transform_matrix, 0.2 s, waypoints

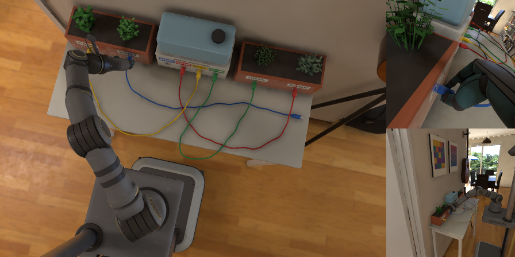R 554 193 50, 47 -3 -88, -6 -100 0, 2, tips 10 30 103, 13 51 106, 6 38 53. Base. Camera 210 -103 1138, 14 1 -99, 21 -98 2
matrix: 0.883 -0.063 0.465 0.554 -0.056 -0.998 -0.030 0.193 0.466 0.000 -0.885 0.050; gripper: 0.002; thumb: 0.010 0.030 0.103; index: 0.013 0.051 0.106; middle: 0.006 0.038 0.053
base: 0.000 0.000 0.000

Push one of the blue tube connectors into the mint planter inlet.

matrix: 0.880 -0.056 0.471 0.554 -0.051 -0.998 -0.024 0.195 0.472 -0.002 -0.882 0.051; gripper: 0.000; thumb: 0.016 0.054 0.092; index: 0.019 0.022 0.090
